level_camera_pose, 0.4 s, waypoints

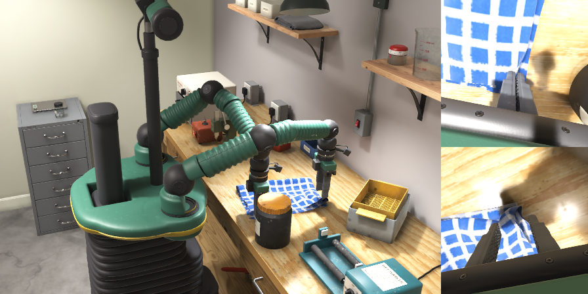R 398 996 1727, 0 100 0, 20 0 -98, 46. L 143 1044 1648, 0 100 0, 21 0 -98, 2. Base. Camera 1964, 0 42 91, 100 0 0
R599749682500600500520500402046 L536761662500600500521500402002 B500500500

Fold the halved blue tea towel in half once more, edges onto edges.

L533761662500600500521500402024
